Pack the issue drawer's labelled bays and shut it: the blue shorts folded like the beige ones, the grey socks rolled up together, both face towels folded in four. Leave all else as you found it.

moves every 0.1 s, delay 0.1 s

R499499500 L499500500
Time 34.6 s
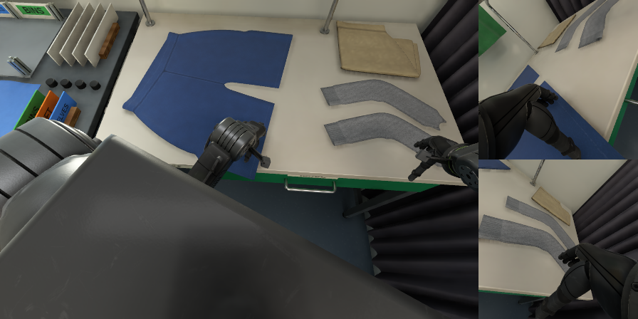C566 R609620305500600500549500587081t513490603i518589604m503590605r489590602l476588586e616577211 L511636325500600500451500413081t513510603i518411604m503410605r489410602l476412586e449619255 E529566

E499490
E497465
L499499499 E494432
E491405
E490394
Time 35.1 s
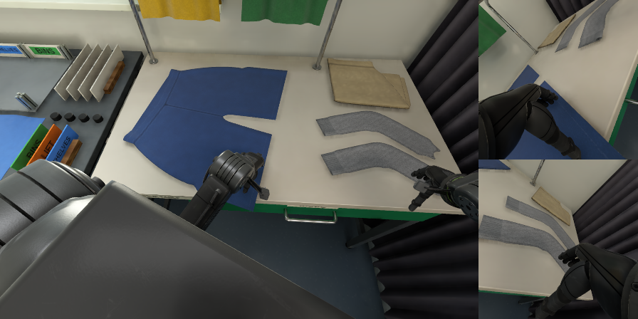C556 R608623303500600500547500588081t513490603i518589604m503590605r489590602l476588586e616580209 L509639321500600500453500412081t513510603i518411604m503410605r489410602l476412586e449622251 E528556

E491403
E494431
hold
hold
hold
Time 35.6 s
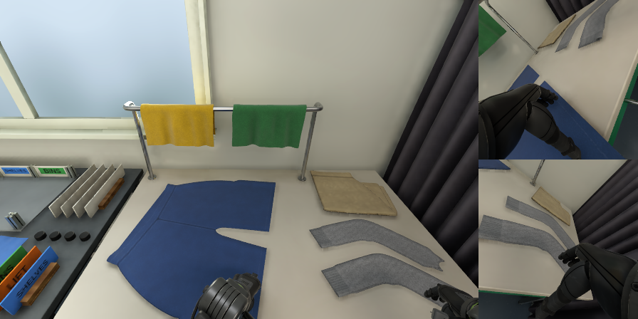C532 R605632301500600500544500590081t513490603i518589604m503590605r489590602l476588586e617589207 L506648315500600500456500410081t513510603i518411604m503410605r489410602l476412586e448631242 E526532

hold
hold
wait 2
B503502505
B509509516
B517517531
